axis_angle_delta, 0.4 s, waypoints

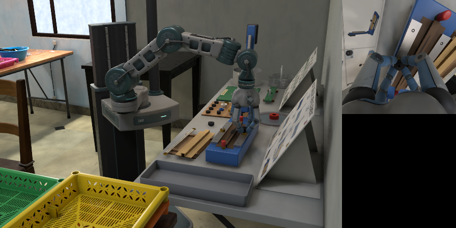R 537 259 93, -1 0 -100, -96 -27 1, 22, tips 0 -20 157, 21 0 157, 0 21 157, -20 0 157. Base. Camera 1570 -579 613, -84 43 -33, 46 89 -2

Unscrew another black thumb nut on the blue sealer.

position: 0.0 0.0 0.1; rotation: 0.00 0.00 -1.00 29.8; gripper: 3.9; thumb: 0.0 -1.0 0.0; index: 0.9 0.0 0.0; middle: 0.0 0.9 0.0; ring: -0.9 0.0 0.0
base: 0.0 0.0 0.0
